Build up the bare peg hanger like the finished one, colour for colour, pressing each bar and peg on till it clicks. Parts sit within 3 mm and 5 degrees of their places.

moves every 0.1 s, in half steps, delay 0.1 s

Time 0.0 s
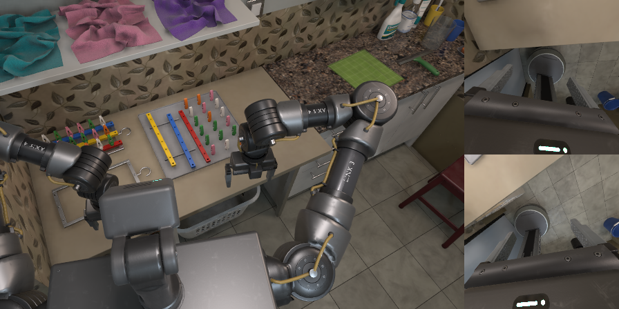C555 R525711376500600500598500520110e585634379 L432733350500600500598500520110e378636355

hold
L512494502
L530484505
L558470510
L582460514
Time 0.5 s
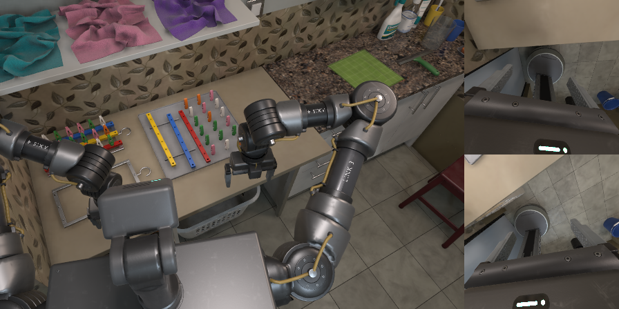C555 R525711376500600500598500520110e585634379 L435731351500600500598500520110e380634356

L584458516
L570466512
L542478507
hold
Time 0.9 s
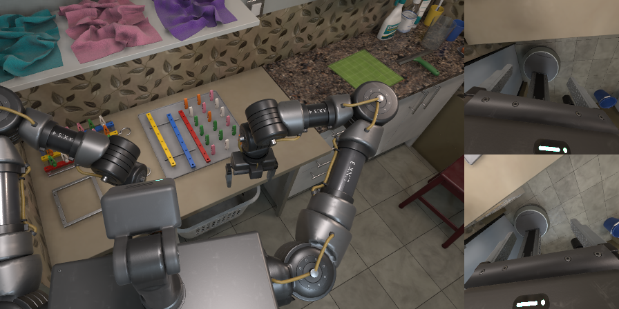C555 R526711376500600500598500520110e585634379 L451724354500600500598500520110e394628358

hold
hold
hold
hold
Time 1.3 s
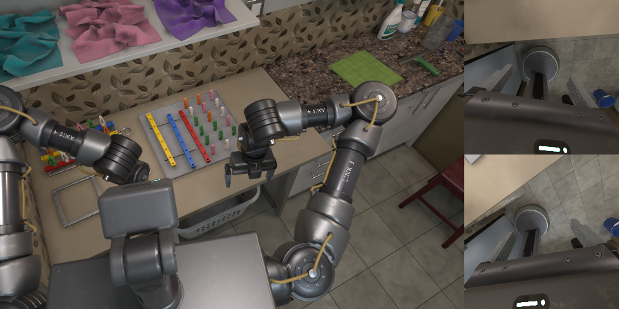C555 R525711376500600500598500520110e585634379 L451723354500600500598500520110e396628358

B500500495
B500500488
B500500478
L502500500 B500500470
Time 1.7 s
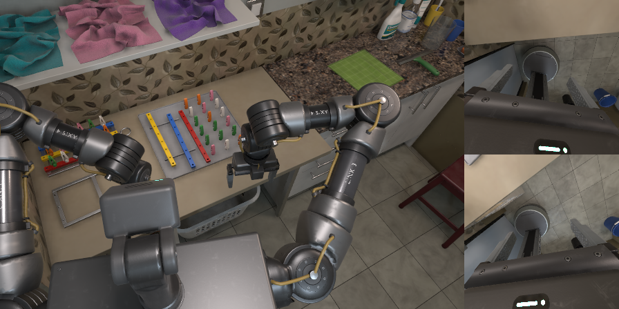C555 R527711375500600500598500517110e586634378 L453723355500600500598500518110e397628360

R504500498 B500500461
B500500454
B500500447
B500500441
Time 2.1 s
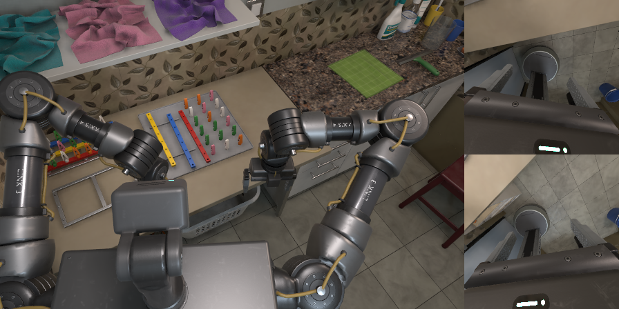C555 R538711370500600500600500508110e598634366 L462723357500600500600500508110e407628368

B500500434
R502500498 L502500498 B500500429
B500500425
B500500421
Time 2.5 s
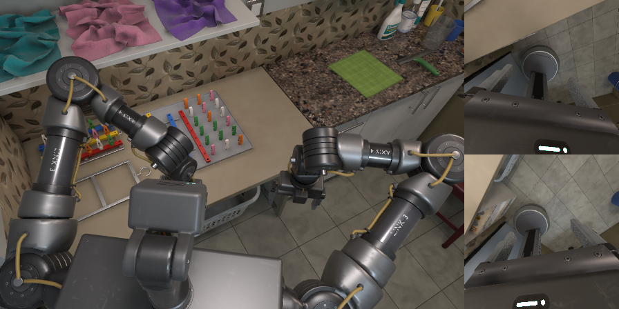C555 R558711356500600500599500486110e614634344 L481723360500600500599500487110e427628381

B500500417
L500498500 B500500415
B500500415
B500500413
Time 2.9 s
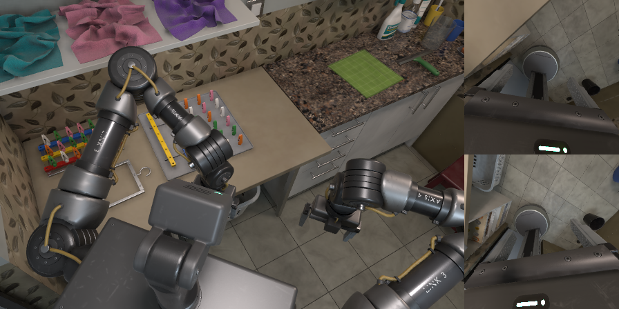C555 R577711336500600500593500463110e628634311 L503723358500600500593500463110e455628391

B500500414
B500500415
B500500417
B500500420
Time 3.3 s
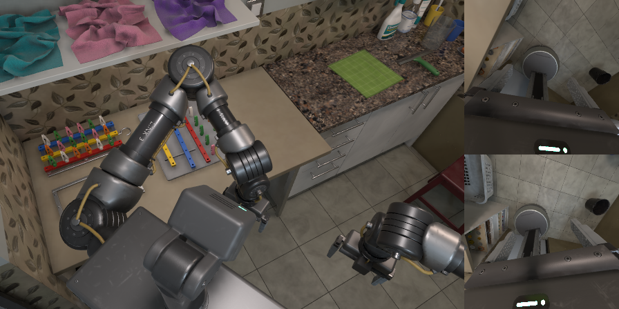C555 R591711311500600500581500441110e634634274 L525723351500600500581500442110e486628395

B500500424
L498500500 B500500429
B500500434
B500500441
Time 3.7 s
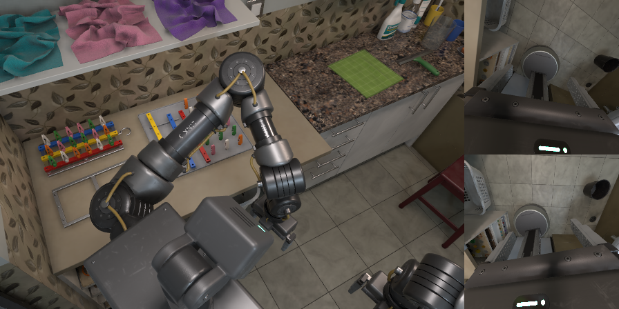C555 R597711287500600500566500425110e631634241 L541723340500600500567500425110e514628391

B500500448
L498500502 B500500455
B500500462
R500498504 B500500470
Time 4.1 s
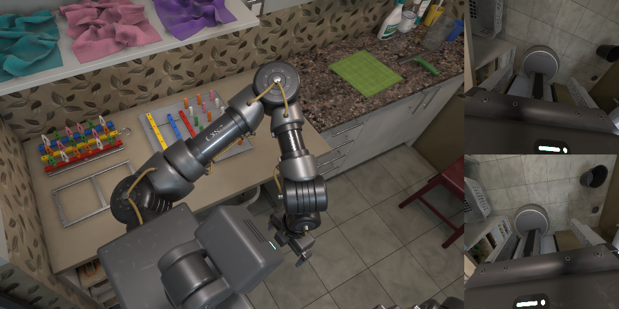C555 R599711270500600500555500416110e625634218 L551723331500600500555500416110e533628385

B500500479
L498500502 B500500487
R498500502 B501500495
B507500500
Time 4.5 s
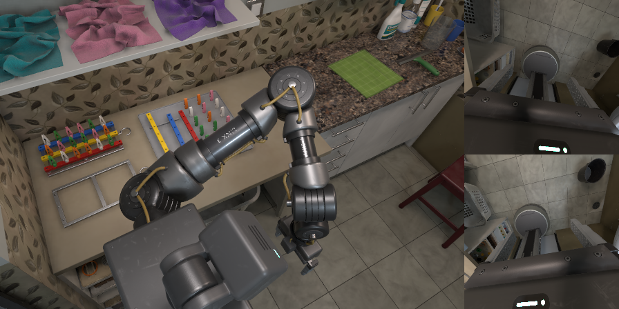C555 R599711264500600500550500413110e621634209 L554723327500600500550500414110e541628381

B518500501
B530500501
B542500500
B551500500
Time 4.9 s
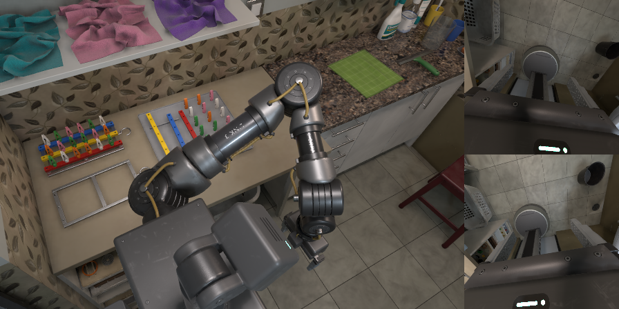C555 R605711268501600500550500414110e627634212 L561723331501600500550500414110e546628385

B558500500
B564500500
B567500500
B569500500
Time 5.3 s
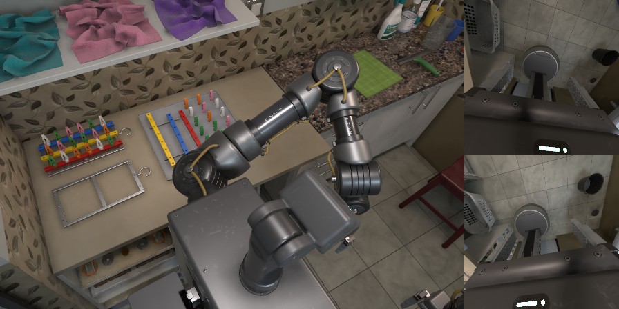C555 R624711279500600500550500413110e647634224 L580723343500600500550500414110e567628396

B568500500
B565500500
B561500500
B554500500
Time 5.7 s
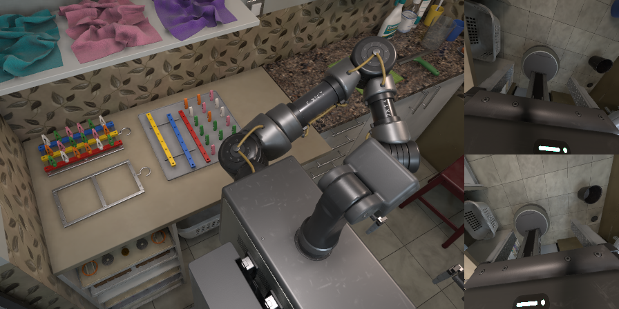C555 R652711296500600500550500413110e672634238 L608723359500600500550500414110e591628410

B544500500
B534500500
B524500500
B512500500
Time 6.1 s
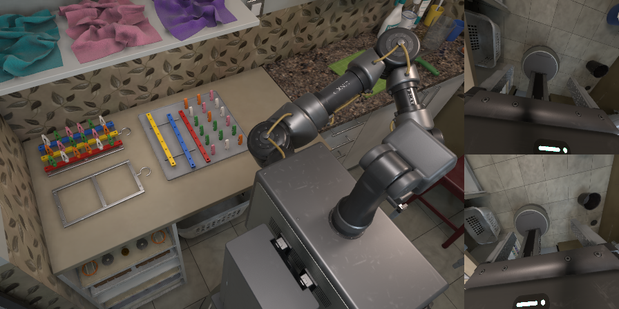C555 R667711304500600500550500413110e689634248 L623723368500600500550500414110e608628420

B503500504
B499500513
B500500527
R498500504 L498500504 B500500540
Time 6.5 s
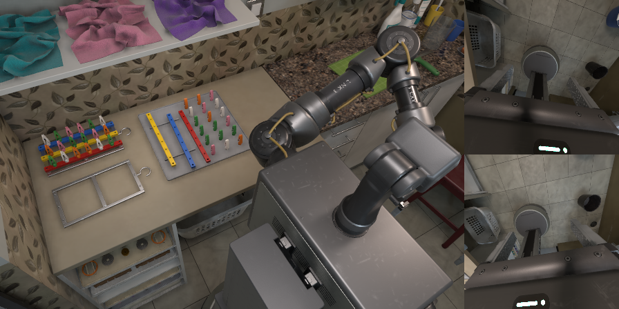C555 R668711306500600500551500414110e692634251 L623723369500600500551500414110e609628423

B500500552
R502500508 B500500561
R498498504 L496500502 B500500569
B500500575
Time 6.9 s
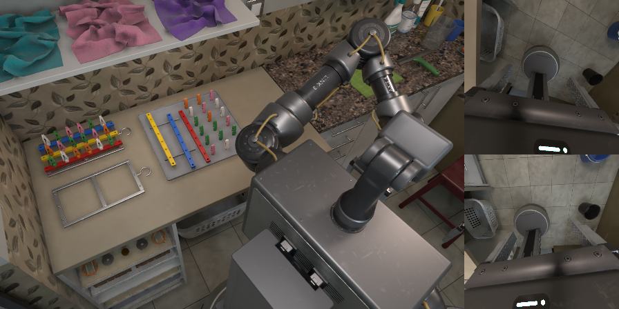C555 R668711326500600500565500424110e699634271 L613723380500600500565500424110e593628429

B500500579
B500500581
B500500581
B500500578
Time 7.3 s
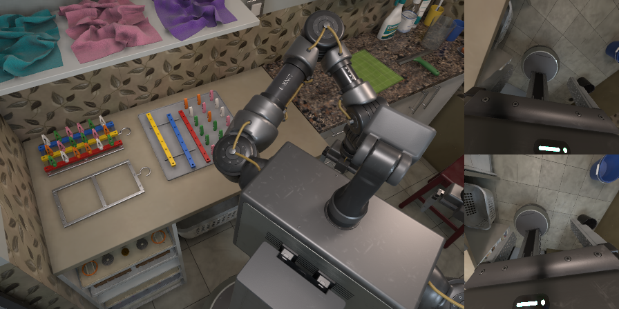C555 R661711351500600500580500440110e703634305 L595723391500600500580500440110e565628435

B500500572
B500500565
B500500555
B500500546
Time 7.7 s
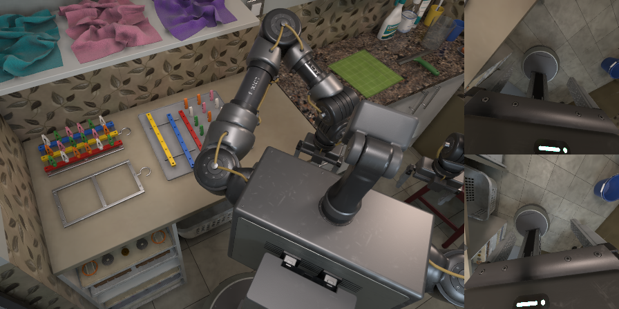C555 R650711371500600500591500458110e701634336 L577723398500600500591500458110e538628434

B500500534
R502500498 B500500521
L502498498
R504500496 L504498498
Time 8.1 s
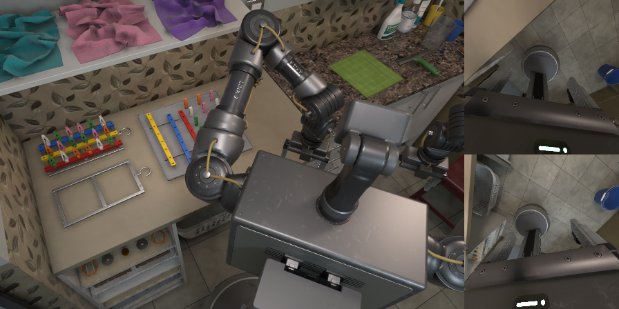C555 R644711380500600500594500466110e697634351 L569723400500600500594500466110e525628432

hold
hold
hold
hold
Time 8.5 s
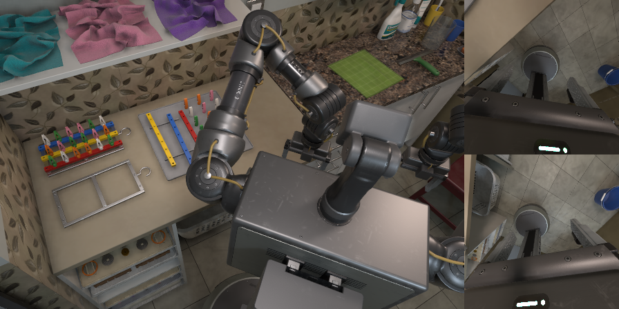C555 R645711379500600500594500466110e698634351 L570723399500600500594500466110e525628432

hold
R500504500 L500504500
R500514498e500514500 L500514498e500514500
R500524500e500524500 L500524500e500524500
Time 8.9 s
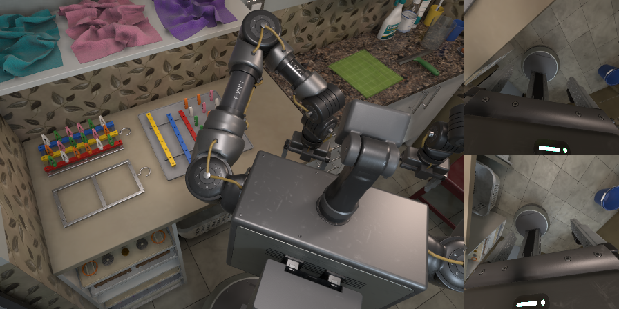C555 R645712379500600500594500466110e698635351 L570724399500600500594500466110e525628432

R500534500e500534498 L500534500e500534498
R500540502e500540500 L500540502e500540500
R500550500e500550502 L500550500e502550502
R500552500e500552504 L500552500e502552502
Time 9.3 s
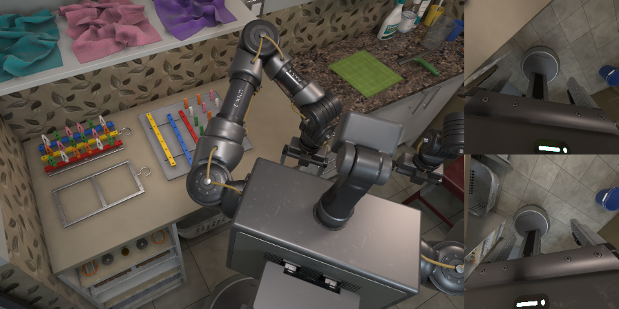C555 R645719379500600500594500466110e698641351 L570731399500600500594500466110e525634432

R500552500e500550502 L500552500e502550502
R500548500e500546500 L500548500e500546500
R500542500e500544498 L500542500e500544500
R500542498e500544500 L500542498e500544500
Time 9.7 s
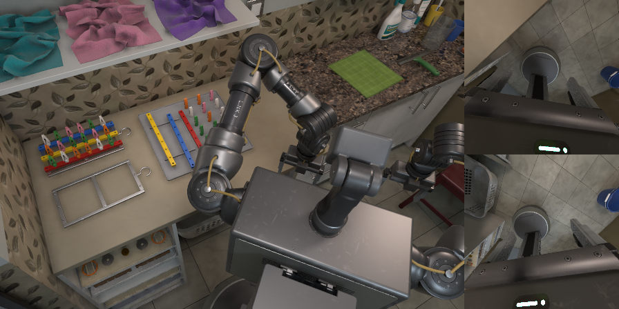C555 R645728379500600500594500466110e698651352 L570741399500600500594500466110e526645432

R500542498e500542500 L500540500e500542500
R500540500e500540500 L500540500e500540500
R500540500e500540500 L500540500e498540500
R498542500e500542500 L500544500e500542500
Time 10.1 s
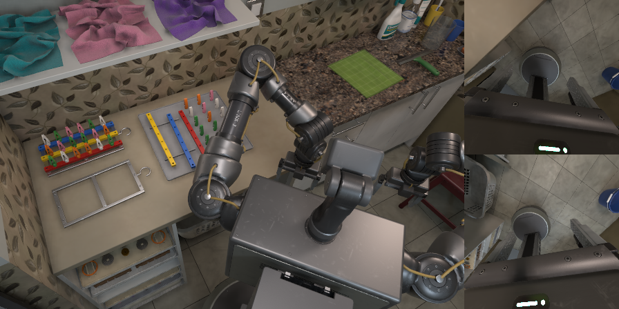C555 R645738379500600500594500466110e698660352 L570750399500600500594500466110e526653432

R498542500e500542500 L500542500e500542500
R500542500e500542500 L500542500e500542500
R500540500e500542500 L500540500e498540500
R500544500e500544500 L498544500e500544500
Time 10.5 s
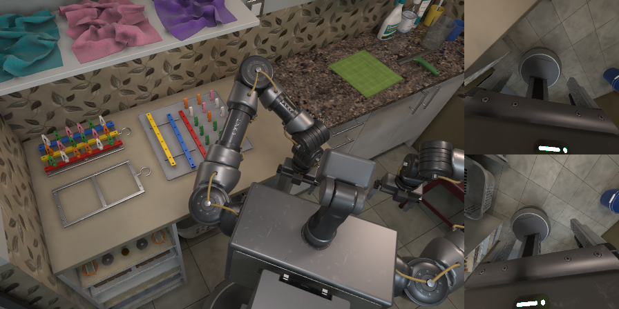C555 R645747379500600500594500466110e698668352 L570759399500600500594500466110e526662432

R500542500e500544500 L498542500e500544500
R500540500e500542500 L500540500e500542500
R500542500e500542500 L500542500e500542500
R500544500e500542500 L500542500e500542500
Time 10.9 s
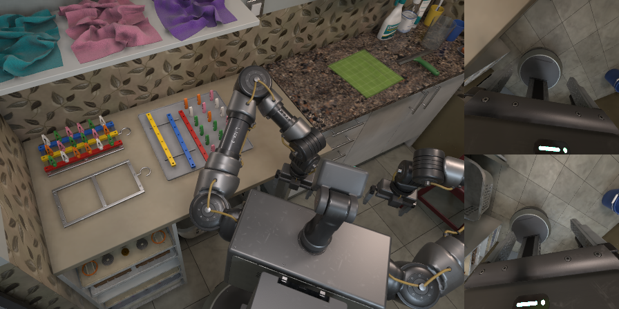C555 R645755379500600500594500466110e698677352 L570767399500600500594500466110e526671432

R500542500e500542500 L500540498e500542500
R500538500e500540498 L500538500e500540498
R500540498e500542498 L500542500e500542500
R500542498e500542500 L500544500e500542500
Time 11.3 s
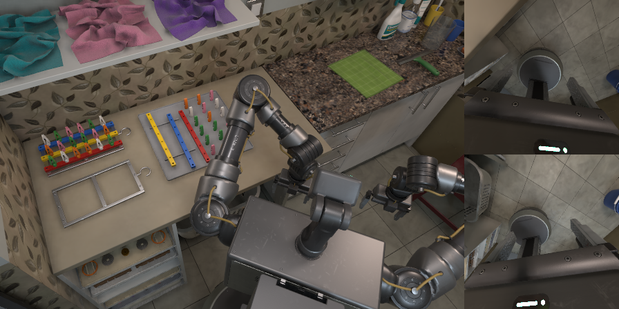C555 R645764379500600500594500466110e698685352 L570775399500600500594500466110e526679432

R500544500e500544502 L500544500e500544500
R500544502e500542500 L500542500e500542500
R498540500e500542500 L500540500e498542500
R498534500e498538498 L498536500e498536498
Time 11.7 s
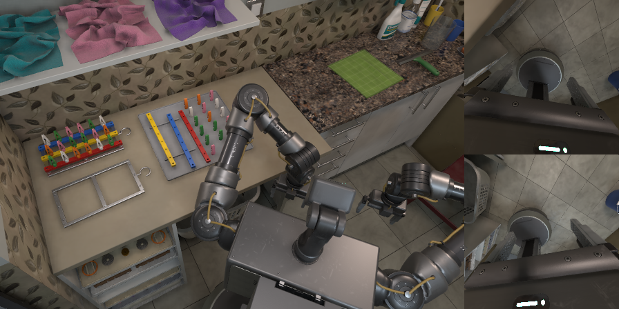C555 R645772379500600500594500466110e698694352 L570784399500600500594500466110e526688432

R500526500e498530496 L498528500e496530496
R500518500e500520496 L500518498e496518498
L500508498
hold
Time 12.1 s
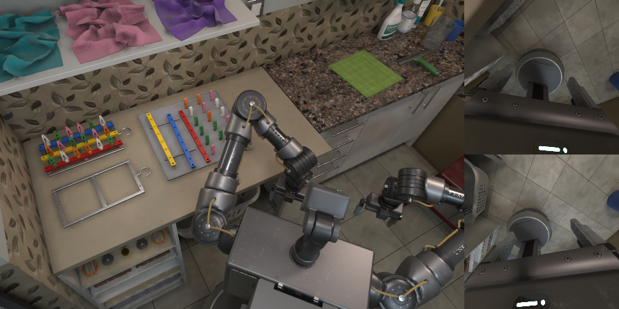C555 R645777379500600500594500466110e698700351 L570789399500600500594500466110e525694432

hold
L490482492494506498460
L480458483488510494460
L469426473482516488460
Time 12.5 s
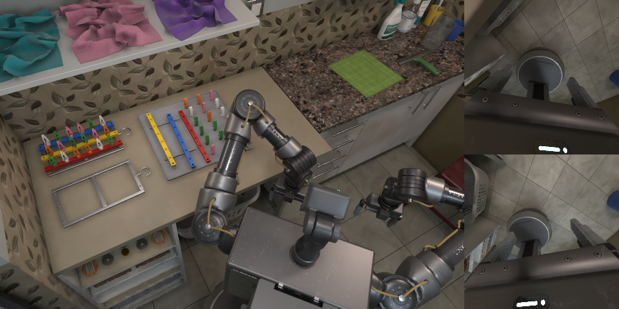C555 R645777379500600500594500466110e698701351 L569787398501600498593498464109e524693432

L461408465478522483460
L457398459474526481460
L457396459474526481460
L455396459474526481464e374476483
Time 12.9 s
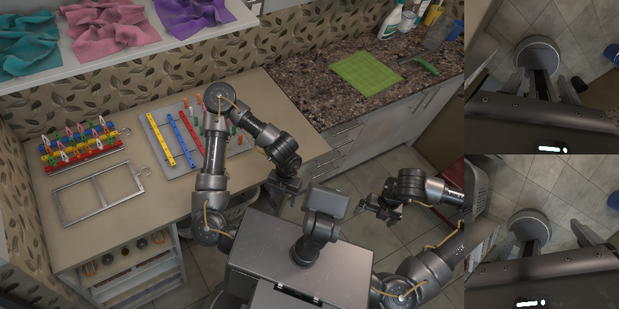C555 R645777379500600500594500466110e698701351 L562769391511598482586481452059e503686432

L455396461477526479500
L455394461477526477500
L455394461477526477500
L455396463477526477500
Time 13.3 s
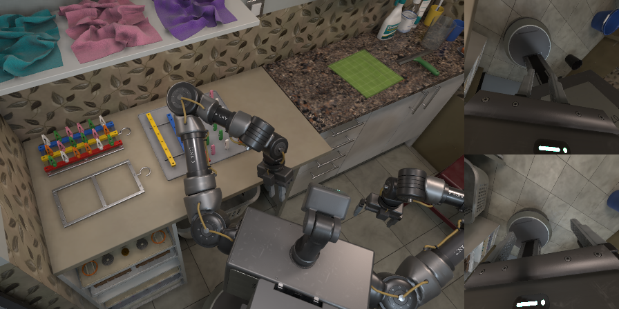C555 R645777379500600500594500466110e698701351 L553748383521591465572461442030e478683428

L455396463477526475500e405522472
L457400465479526475500e415524474
L455400467479526475500e427528476
L455402469481526473500
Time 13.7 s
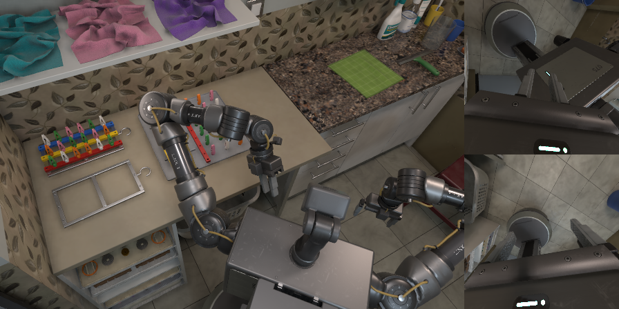C555 R645777379500600500594500466110e698701351 L544727376528581448552442438030e459687422

L455406473481524473500
L455408475481524471500
L455408477481526471500
L455410479483526470500
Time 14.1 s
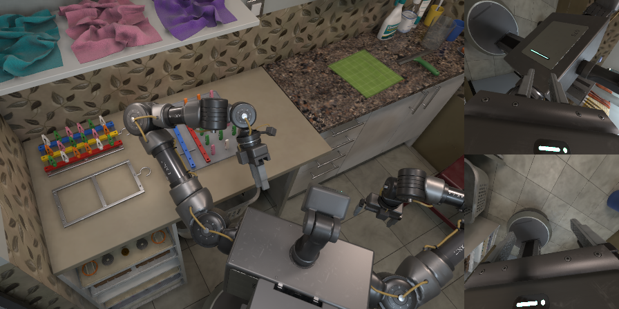C555 R645777379500600500594500466110e698701351 L535708370533568434529427438030e447694419

L456414481483524470500
L456420483485524470500e492540510
L454424487485524470500
L454428491487524470500
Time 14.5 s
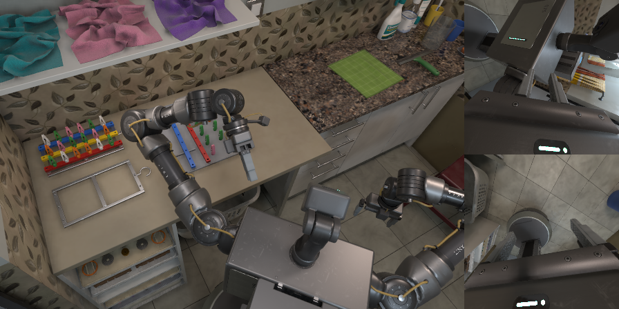C555 R645777379500600500594500466110e698701351 L525691366534554423502418443030e443703419

L454432495487524468500
L456436499487524468500
L458442501487524468500
L458448503489524468500
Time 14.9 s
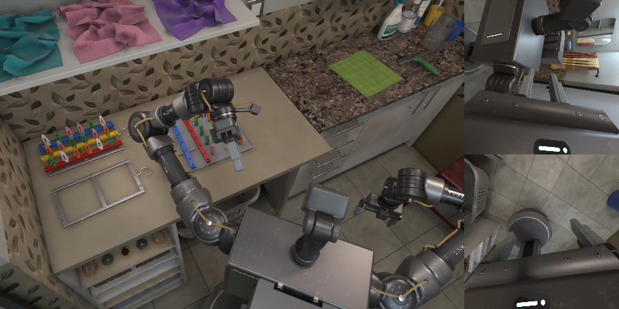C555 R645777379500600500594500466110e698701351 L516678365531541414475417451030e446710424

L458452507489524466500
L458458513489524466500
L458464517491524466500
L459470521491522466500
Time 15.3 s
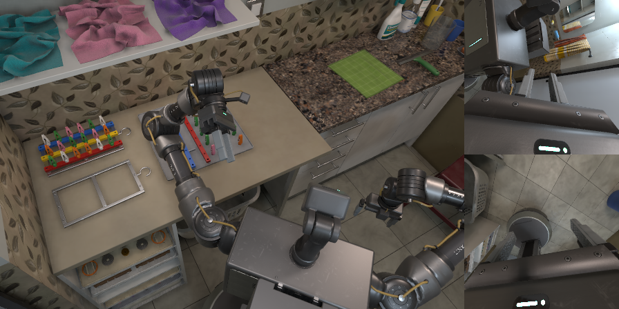C555 R645777379500600500594500466110e698701351 L508670366527531409452422460030e454717431

L461476523493522466500
L461484525493522466500
L463490529493524466500
L465498533493522466500
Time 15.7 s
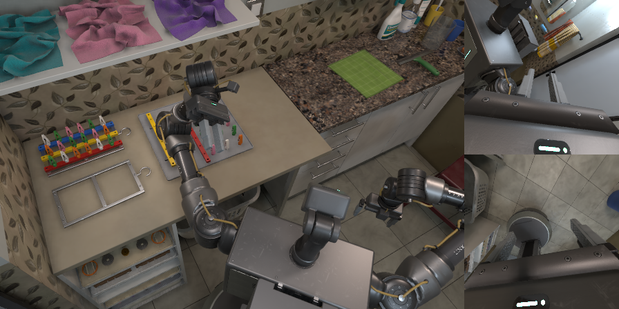C555 R645777379500600500594500466110e698701351 L499666371518520404427437473030e464722436

L465502537495522466500
L467508539495522466500
L467512543495522466500
L469520545495520466500
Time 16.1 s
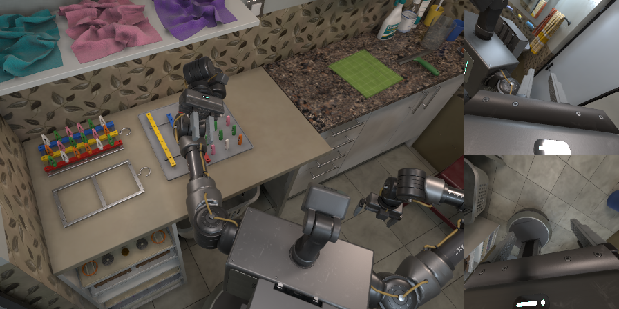C555 R645777379500600500594500466110e698701351 L492666378508513401411456487030e477729440

L471524547495520466500
L471530549495522464500
L473532551495522464500
L477536553495520466500
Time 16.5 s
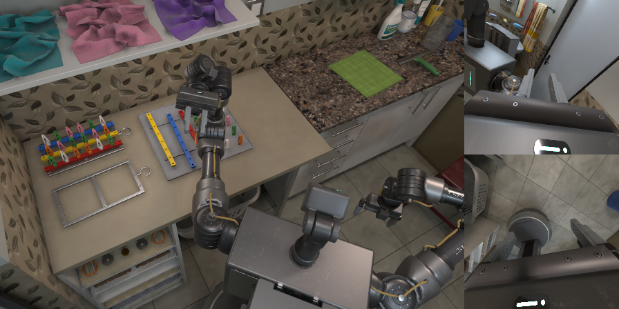C555 R644777379500600500594500466110e698701351 L486672388497509400402480502030e496736443

L477540553495520466500
L475544555495520464500
L477546557495520464500
L481550558495520464500
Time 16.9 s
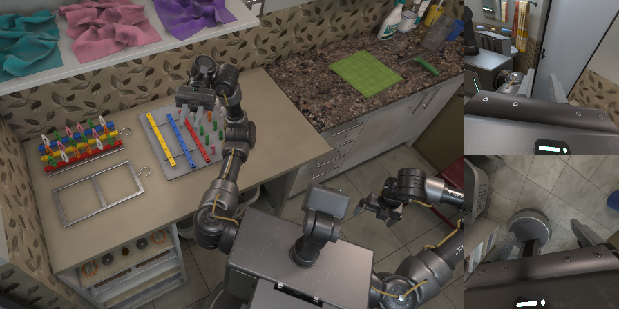C555 R645777379500600500594500466110e698701351 L481680399486507401401504514030e522736440

L483550556495518466500
L489532536497512478500
L494512514
hold
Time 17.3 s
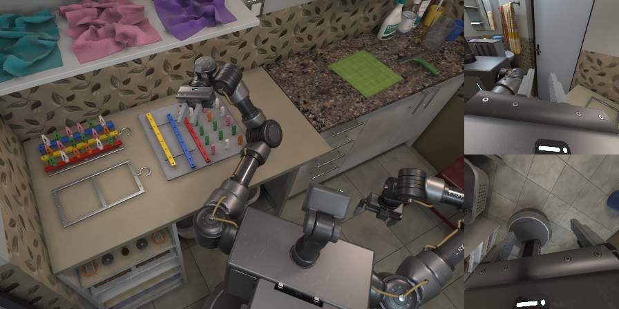C555 R645777379500600500594500466110e698701351 L478688409477507403406524524030e542727433

L498500498
hold
hold
L493520522498506486500
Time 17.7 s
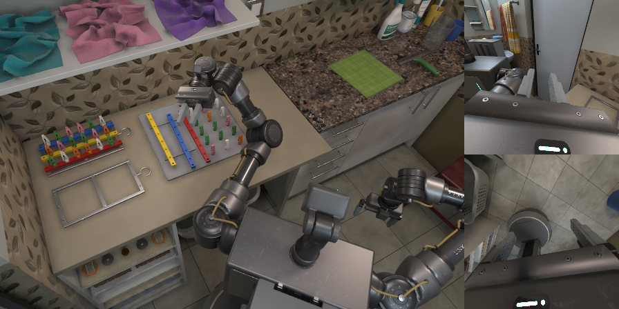C555 R645777379500600500594500466110e698701351 L478688409477508403406524524030e542726432

L487542546497514472500
L486556560495518464500
L488558560495518464500
L487558558497518464500
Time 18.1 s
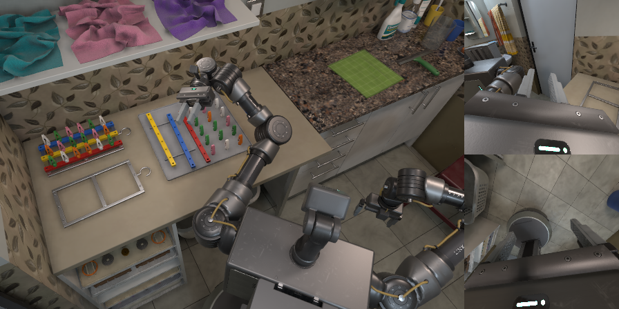C555 R645777379500600500594500466110e698701351 L475696418470510405414541531030e548717428

L487558556497518464500
L489556554499518464500
L491554554499518462500
L493554552501518462500
